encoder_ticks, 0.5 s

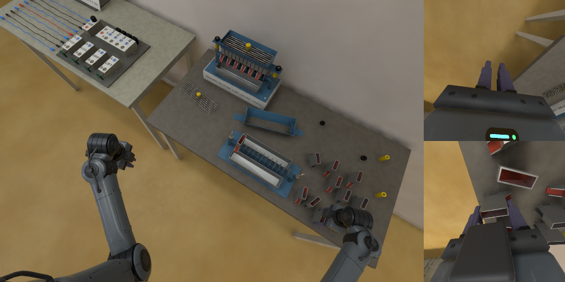R joints -9 1 43 87 -39 -79 -71, 283 -471 66, 0 0 -100, 92 -38 0, 57. L joints -3 -10 32 110 -27 -104 -96, 361 370 206, 0 0 -100, 100 0 0, 17. Torso joints 659. Base. Camera 215 9 966, 36 6 -93, 16 -99 0
1946,2063,2534,3037,1600,1153,1241,57,2015,1940,2412,3302,1740,860,951,17,659,0,0,2048

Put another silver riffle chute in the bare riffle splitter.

1960,2036,2572,3078,1568,1108,1236,49,2016,1940,2412,3302,1740,860,951,17,659,0,0,2048
